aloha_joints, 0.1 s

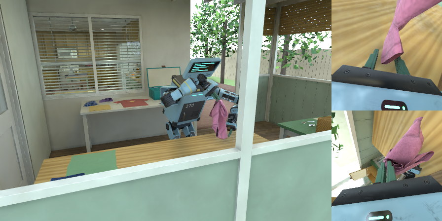R joints 121 39 -62 115 74 -86 136, 532 -105 1175, 62 33 -71, -63 -34 -70, 5. L joints 97 41 -98 106 59 -17 12, 518 19 850, 34 -77 -53, -91 -41 0, 45. Torso joints 412. Base. Camera 1728 -1318 1547, -82 50 -26, 53 85 -2
[1.692, 0.709, -1.712, 1.858, 1.036, -0.301, 0.205, 0.41, 2.115, 0.678, -1.088, 2.014, 1.285, -1.501, 2.381, 0.05, 0.412, 0.000, 0.000, 0.000]

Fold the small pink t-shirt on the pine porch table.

[1.686, 0.694, -1.705, 1.843, 1.034, -0.304, 0.204, 0.41, 2.114, 0.678, -1.088, 2.015, 1.284, -1.501, 2.383, 0.04, 0.412, 0.000, 0.000, 0.000]
